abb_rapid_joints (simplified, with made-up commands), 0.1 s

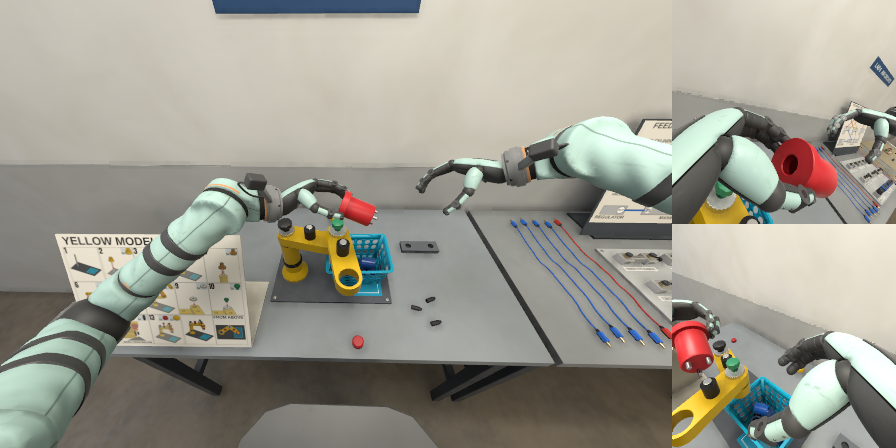R joints 71 85 -57 108 142 -51 34, 464 -178 369, -27 65 -71, 92 39 0, 62, tips 12 2 104, 20 77 105, 5 77 105. L joints 44 41 -27 120 84 -51 92, 444 0 364, -22 -94 -27, -97 22 2, 46, tips 12 -10 104, 20 -68 105, 5 -68 105. Torso joints 300. Base. Head 2 40. Camera 115 2 633, 72 2 -70, 3 -100 0
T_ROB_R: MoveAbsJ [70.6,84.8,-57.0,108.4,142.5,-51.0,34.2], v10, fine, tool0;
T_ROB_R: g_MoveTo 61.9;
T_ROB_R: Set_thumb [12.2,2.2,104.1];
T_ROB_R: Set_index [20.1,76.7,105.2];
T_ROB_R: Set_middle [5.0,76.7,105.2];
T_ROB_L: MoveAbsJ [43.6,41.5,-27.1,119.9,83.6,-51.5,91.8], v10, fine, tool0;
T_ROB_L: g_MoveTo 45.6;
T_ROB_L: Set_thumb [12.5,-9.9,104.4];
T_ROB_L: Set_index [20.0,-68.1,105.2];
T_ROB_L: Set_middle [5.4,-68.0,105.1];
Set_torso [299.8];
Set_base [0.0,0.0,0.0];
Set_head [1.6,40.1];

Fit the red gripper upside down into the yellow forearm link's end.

T_ROB_R: MoveAbsJ [70.9,87.7,-56.8,109.8,140.4,-55.9,31.3], v150, fine, tool0;
T_ROB_R: g_MoveTo 62.1;
T_ROB_R: Set_thumb [12.3,2.1,104.1];
T_ROB_R: Set_index [19.9,76.7,105.1];
T_ROB_R: Set_middle [5.0,77.3,105.2];
T_ROB_L: MoveAbsJ [49.6,44.2,-30.0,117.1,93.5,-55.9,85.0], v300, fine, tool0;
T_ROB_L: g_MoveTo 30.7;
T_ROB_L: Set_thumb [14.9,-38.4,98.0];
T_ROB_L: Set_index [18.4,-52.5,102.4];
T_ROB_L: Set_middle [5.4,-56.0,102.2];
